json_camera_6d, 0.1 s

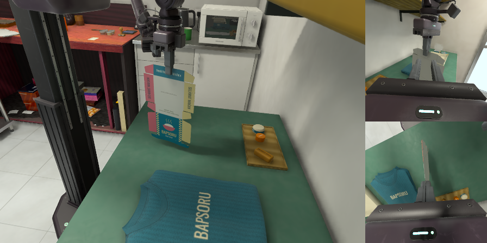R -42 -160 710, -4 84 54, 41 -48 78, 0. L -78 -253 816, 27 52 -81, -96 11 -25, 24. Base. Camera 568, 4 -84 -53
{"right": {"position": [-0.042, -0.160, 0.710], "rotation": [-0.910, -0.252, 0.328, 0.412, -0.477, 0.776], "gripper": 0.000}, "left": {"position": [-0.078, -0.253, 0.816], "rotation": [0.042, -0.845, -0.534, -0.962, 0.110, -0.249], "gripper": 0.024}, "base": [0.000, 0.000, 0.000]}

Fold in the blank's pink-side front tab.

{"right": {"position": [-0.043, -0.163, 0.712], "rotation": [-0.910, -0.251, 0.330, 0.412, -0.475, 0.777], "gripper": 0.000}, "left": {"position": [-0.080, -0.255, 0.818], "rotation": [0.042, -0.846, -0.532, -0.962, 0.109, -0.250], "gripper": 0.024}, "base": [-0.001, 0.000, 0.000]}
